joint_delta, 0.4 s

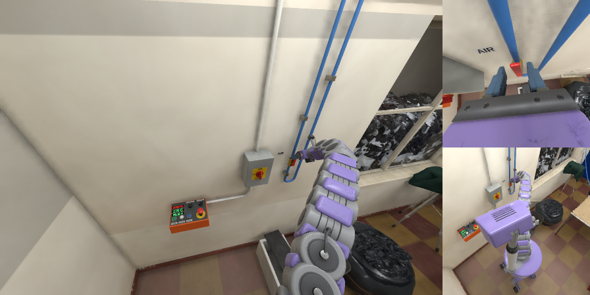R joints 30 22 6 5 32 21 122, 758 -392 1264, 70 10 -71, 14 -99 1, 44. Torso joints 248. Base. Camera 64 129 1817, 83 -6 -55, -7 -100 0

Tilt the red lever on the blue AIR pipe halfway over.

R498503499498501500503487 B500500500
